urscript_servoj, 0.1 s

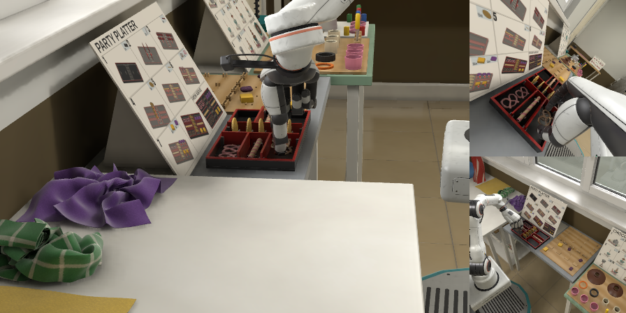R joints -46 22 103 -68 100 101, 490 234 778, 1 -12 -99, 31 -95 11, 24, tips 21 36 176, 21 99 178, 9 63 94, -14 59 84, -30 58 76. Torso joints 316. Base. Camera 168 1582 1266, 27 -89 -35, -96 -28 -4
servoj([-0.8092, 0.3762, 1.7903, -1.1819, 1.7410, 1.7669])
rq_move(210)
set_thumb([0.021, 0.036, 0.176])
set_index([0.021, 0.099, 0.178])
set_middle([0.009, 0.063, 0.094])
set_ring([-0.014, 0.059, 0.084])
set_little([-0.030, 0.058, 0.076])
set_torso([0.316])
set_base([0.000, 0.000, 0.0000])

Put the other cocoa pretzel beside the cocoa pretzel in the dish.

servoj([-0.8071, 0.3731, 1.7938, -1.1709, 1.7284, 1.7682])
rq_move(239)
set_thumb([0.022, 0.040, 0.176])
set_index([0.022, 0.094, 0.177])
set_ring([-0.014, 0.059, 0.085])
set_little([-0.029, 0.057, 0.077])
